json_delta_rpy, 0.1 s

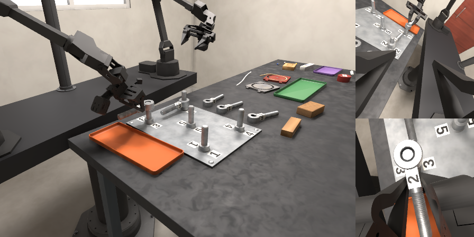R 347 -91 63, 10 51 -85, 99 -17 1, 19. L 307 295 215, -5 -88 -47, -98 -5 20, 66. Camera 878 -654 394, -50 75 -43, 83 55 -1

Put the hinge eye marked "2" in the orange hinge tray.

{"right": {"position": {"x": 0.2, "y": 0.0, "z": 10.7}, "rotation": {"roll": 1.1, "pitch": -0.4, "yaw": 0.2}, "grip": 0.13}}
